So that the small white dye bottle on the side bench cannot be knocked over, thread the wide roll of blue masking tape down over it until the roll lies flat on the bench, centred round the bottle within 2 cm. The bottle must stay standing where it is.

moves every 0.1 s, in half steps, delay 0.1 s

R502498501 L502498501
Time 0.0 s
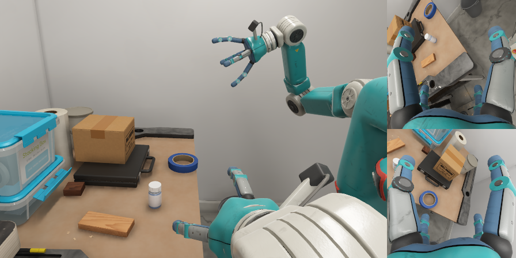C521 R525524454413549501505507600126t500427623i572500623m500572623r428500623e604556481 L516563317499559581600499502126t500573623i573500623m500427623r427500623e553558217

Ri502500499r498500499
Ri509500496r491500496
Ri512500494r488500494
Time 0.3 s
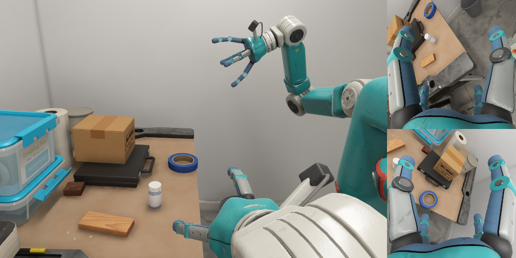C521 R525524454413549501505507600126t500427623i573500623m500572623r427500623e604556481 L516563317499559581600499502126t500573623i573500623m500427623r427500623e553558217

Ri520500487r480500487
hold
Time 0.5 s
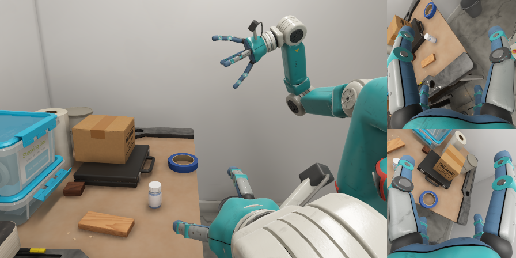C521 R525524454413549501505507600126t500427623i582500619m500572623r418500619e604556481 L516563317499559581600499502126t500573623i573500623m500427623r427500623e553558217

Ri511500492r489500492
hold
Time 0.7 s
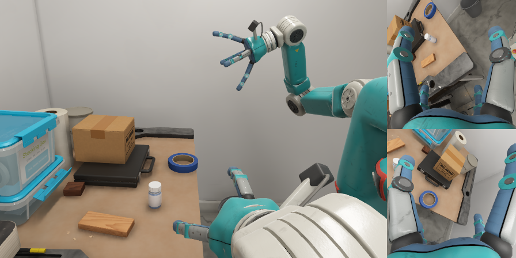C521 R525524454413549501505507600126t500427623i593500611m500572623r407500611e604556481 L516563317499559581600499502126t500573623i573500623m500427623r427500623e553558217

Ri502500498r498500498
hold
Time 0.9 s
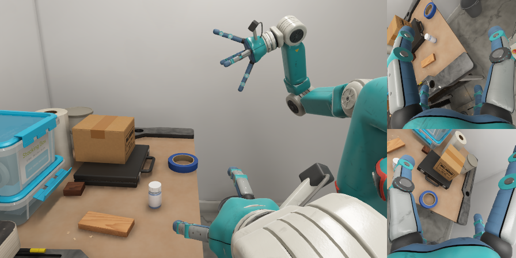C521 R525524454413549501505507600126t500427623i596500609m500572623r404500609e604556481 L516563317499559581600499502126t500573623i573500623m500427623r427500623e553558217

R493512502499502496500i501500499r499500499
R478532507498506489500i502500498r498500498
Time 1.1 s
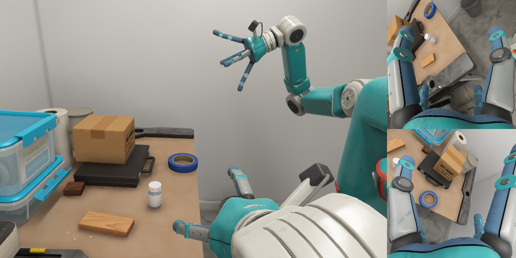C521 R525524454413549501505507600126t500427623i594500611m500572623r406500611e604556481 L516563317499559581600499502126t500573623i573500623m500427623r427500623e553558217

R467558510496510482500i502500498r498500498
R460582511495514477500i503500497r497500497
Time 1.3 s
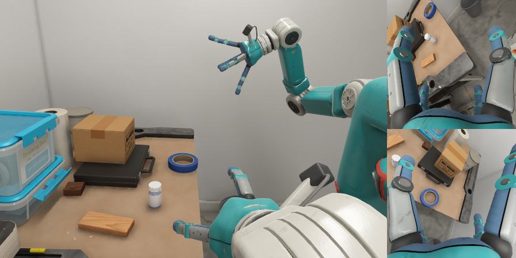C521 R522529455416554503508508599126t500427623i594500611m500572623r406500611e604556481 L516563317499559581600499502126t500573623i573500623m500427623r427500623e553558217

R460596511497516473500i502500498r498500498
R464598511497516473500
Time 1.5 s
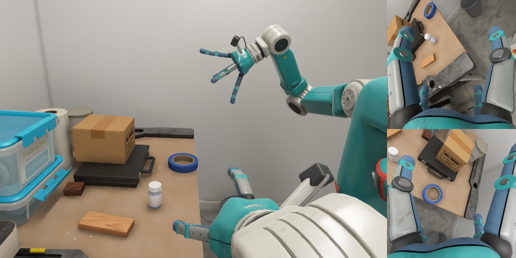C521 R517539456421561506514508599126t500427623i593500611m500572623r407500611e604556481 L516563317499559581600499502126t500573623i573500623m500427623r427500623e553558217

R470598508495516473500
R472600507495516473500i502500498r498500498
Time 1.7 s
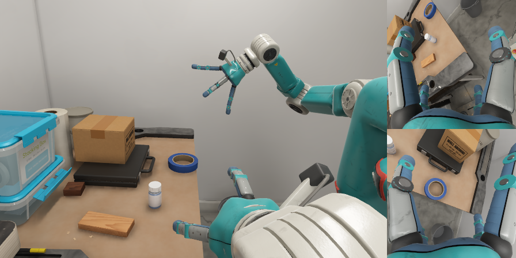C521 R513550458428569510521508597126t500427623i593500611m500572623r407500611e604555481 L516563317499559581600499502126t500573623i573500623m500427623r427500623e553558217

R472602507495516473500e476506496
R472602507495514473500
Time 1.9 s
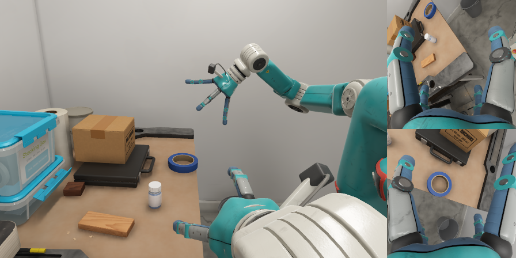C521 R511562459437576513528507596126t500427623i593500612m500572623r407500612e602554481 L516563317499559581600499502126t500573623i573500623m500427623r427500623e553558217

R475602506495514473500i502500498r498500498
R475602506495516473500
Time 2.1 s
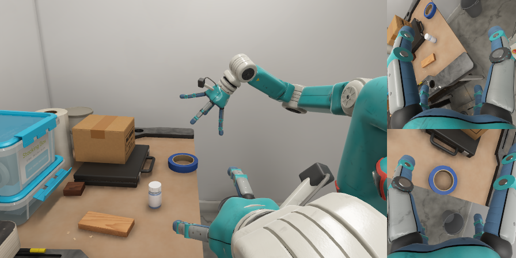C521 R508573459446583514533506594126t500427623i592500612m500572623r408500612e599555480 L516563317499559581600499502126t500573623i573500623m500427623r427500623e553558217

R476598509496516475500i502500498r498500498e459530484
R478588509495512477500i502500498r498500498e459536479
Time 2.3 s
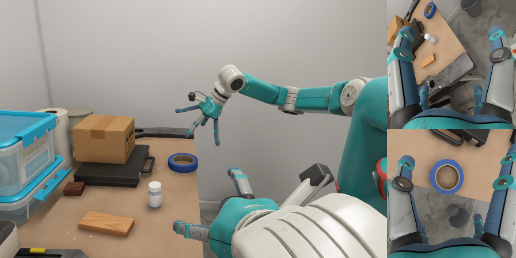C521 R505584460455588516540504592126t500427623i591500613m500572623r409500613e594557479 L516563317499559581600499502126t500573623i573500623m500427623r427500623e553558217

R481574506496510480500
R483556505497508484500
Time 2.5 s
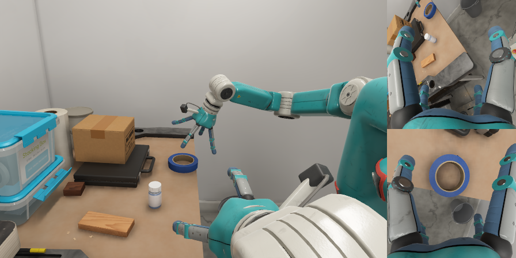C521 R503594461463592516544502590126t500427623i590500613m500572623r410500613e590561477 L516563317499559581600499502126t500573623i573500623m500427623r427500623e553558217

R490534503499506491500r496500497
R497512503i504500497
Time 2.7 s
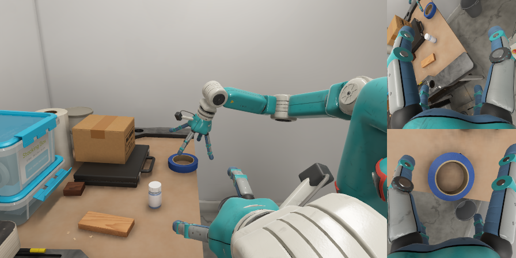C521 R501600462469594516547500588126t500427623i590500614m500572623r410500614e586563475 L516563317499559581600499502126t500573623i573500623m500427623r427500623e553558217

hold
Rr497500497
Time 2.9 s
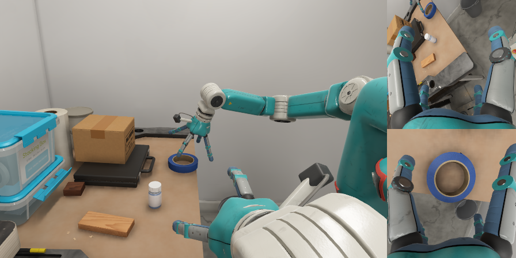C521 R501601462469594517547500588126t500427623i591500613m500572623r407500612e585564474 L516563317499559581600499502126t500573623i573500623m500427623r427500623e553558217

Ri503500497r497500497
Ri503500497r497500497
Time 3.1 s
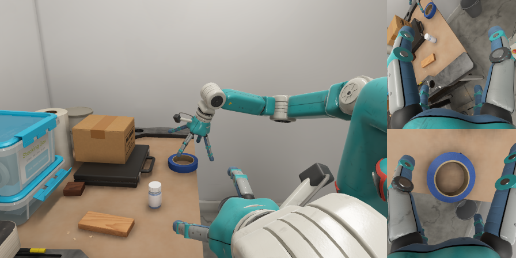C521 R501601462469594517547500588126t500427623i593500611m500572623r407500611e585564474 L516563317499559581600499502126t500573623i573500623m500427623r427500623e553558217

Ri503500497
R502494501
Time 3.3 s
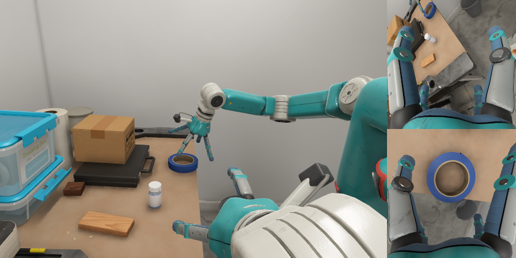C521 R501601462469594517547500588126t500427623i593500612m500572623r407500611e585564474 L516563317499559581600499502126t500573623i573500623m500427623r427500623e553558217

hold
hold
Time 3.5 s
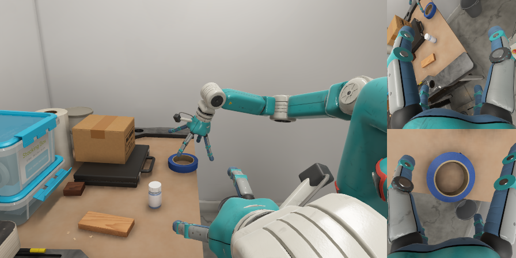C521 R501600462469594517547500588126t500427623i593500611m500572623r407500611e585564474 L516563317499559581600499502126t500573623i573500623m500427623r427500623e553558217

R499498502498500499500
R488510509498500495500
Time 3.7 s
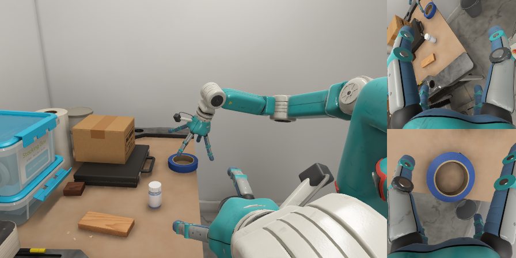C521 R501600462469594517547500588126t500427623i593500611m500572623r407500611e585564474 L516563317499559581600499502126t500573623i573500623m500427623r427500623e553558217

R476524515496500488500
R476540515495500485500
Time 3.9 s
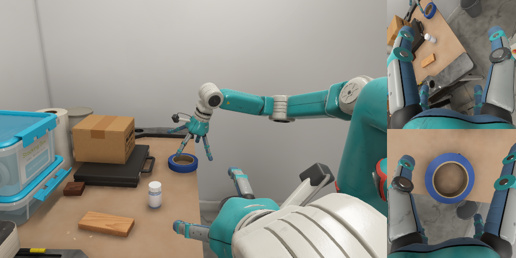C521 R499602464472595516547500588126t500427623i593500611m500572623r407500611e584564474 L516563317499559581600499502126t500573623i573500623m500427623r427500623e553558217

R483548511496500488500
R494546506
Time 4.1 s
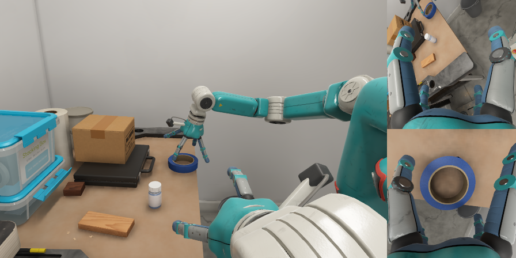C521 R497607465477596513547499588126t500427623i593500611m500572623r407500611e580565472 L516563317499559581600499502126t500573623i573500623m500427623r427500623e553558217

R499536502
R502526501
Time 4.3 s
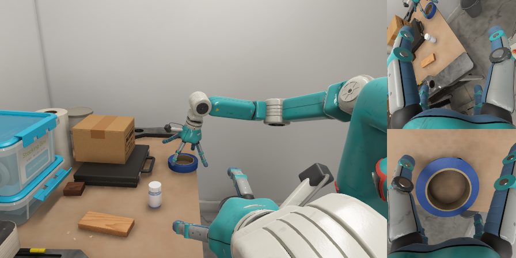C521 R496612466479597513547499588126t500427623i593500611m500572623r407500611e579566470 L516563317499559581600499502126t500573623i573500623m500427623r427500623e553558217

R502514501500502500500
R500504500
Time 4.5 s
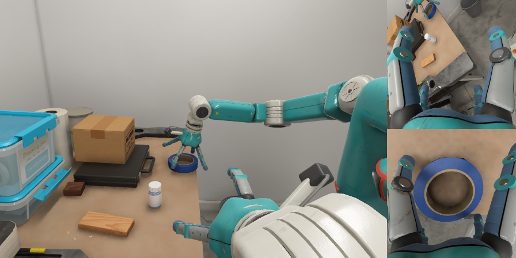C521 R496615466479597513547499588126t500427623i593500611m500572623r407500611e579568470 L516563317499559581600499502126t500573623i573500623m500427623r427500623e553558217

R500500500
hold
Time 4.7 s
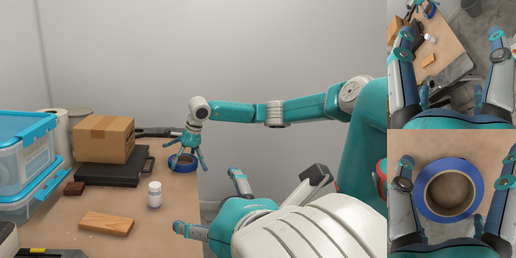C521 R496615466479597513548498588126t500427623i593500611m500572623r407500611e579568470 L516563317499559581600499502126t500573623i573500623m500427623r427500623e553558217

hold
R503498499t500503500m500497500
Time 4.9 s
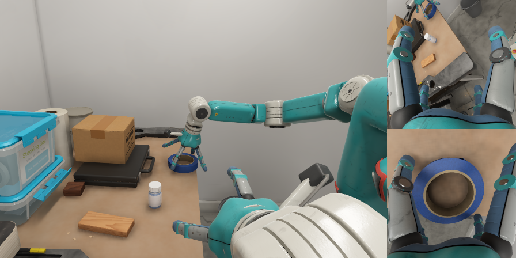C521 R496615466479597513548498588126t500427623i593500611m500572623r407500611e579568470 L516563317499559581600499502126t500573623i573500623m500427623r427500623e553558217

R503500499t500508502i502500498m500489503r498500498
R503500499t500503500i503500497m500498500r497500497
